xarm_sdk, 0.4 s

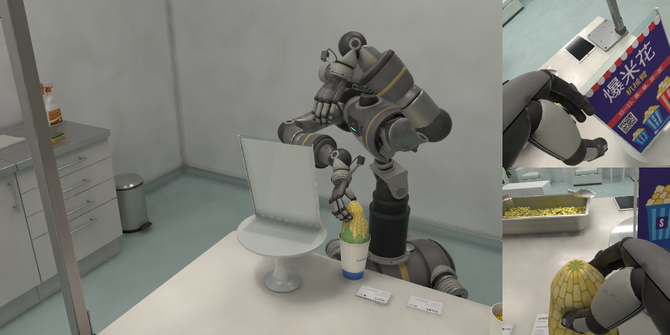R 372 410 221, -35 61 -71, 87 50 0, 36, tips 13 13 105, 18 61 106, 3 62 105, -11 57 103, -23 57 92. L 482 424 543, -3 -23 -97, -79 -59 16, 28, tips 13 -19 104, 17 -60 105, 4 -60 105, -10 -60 102, -23 -62 92. Camera 919 1627 930, -18 -91 -38, -98 20 -4
right.set_servo_cartesian([371.7, 409.5, 221.3, 179.8, -45.1, 120.1])
right.set_gripper_position(383)
right.move_thumb(13.2, 12.8, 104.9)
right.move_index(17.5, 61.2, 105.8)
right.move_middle(3.3, 62.1, 105.2)
right.move_ring(-11.1, 57.3, 103.1)
right.move_little(-23.4, 57.1, 91.9)
left.set_servo_cartesian([481.8, 424.4, 542.6, 170.6, -9.5, -51.5])
left.set_gripper_position(297)
left.move_thumb(13.1, -19.2, 104.0)
left.move_index(17.2, -59.9, 105.5)
left.move_middle(3.6, -60.0, 105.1)
left.move_ring(-10.4, -59.9, 101.8)
left.move_little(-23.0, -61.6, 91.6)

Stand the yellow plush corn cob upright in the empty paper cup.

right.set_servo_cartesian([372.3, 409.6, 185.3, 179.9, -45.1, 120.0])
right.set_gripper_position(220)
right.move_thumb(12.8, 18.3, 104.2)
right.move_index(17.5, 59.8, 105.6)
right.move_middle(3.4, 60.6, 104.3)
right.move_ring(-10.8, 54.9, 102.6)
right.move_little(-23.2, 57.7, 91.9)
left.set_servo_cartesian([481.8, 424.5, 542.4, 170.6, -9.5, -51.5])
left.set_gripper_position(298)
left.move_thumb(13.1, -19.3, 104.0)
left.move_index(17.5, -59.7, 105.2)
left.move_middle(3.6, -60.1, 105.1)
left.move_ring(-10.4, -59.1, 101.8)
left.move_little(-22.6, -62.0, 91.2)
